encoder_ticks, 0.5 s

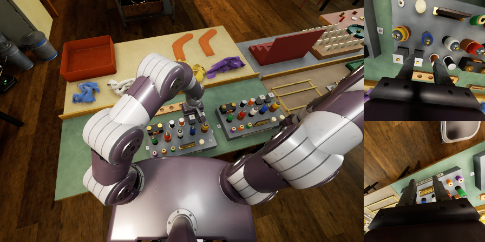R joints 51 12 33 106 0 28 -52, 269 -451 231, 1 -1 -100, -1 100 -1, 41. L joints -36 32 34 83 -1 31 51, 397 -51 164, 0 0 -100, -26 96 0, 47. Torso joints 809. Base. Head 0 62. Camera 6 -3 866, 47 0 -88, 0 -100 0
2633,2181,2429,3252,2050,2372,1458,41,1643,2411,2430,2998,2042,2400,2632,47,809,0,0,2048,2048,2754

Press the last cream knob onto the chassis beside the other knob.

2634,2181,2429,3251,2050,2371,1457,41,1835,2368,2485,3076,2037,2310,2446,47,809,0,0,2048,2047,2754
